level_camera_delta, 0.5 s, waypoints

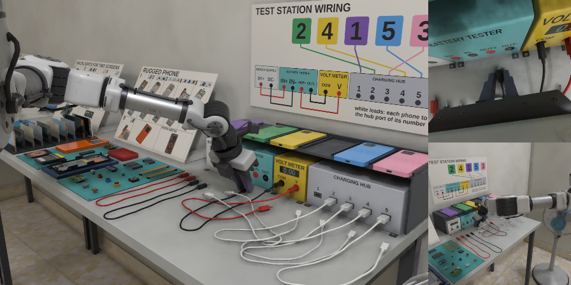R 75 390 967, 33 87 37, 73 1 -68, 18. Camera 407, 0 27 96, 100 1 0

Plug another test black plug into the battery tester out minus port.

R500500500500500500482
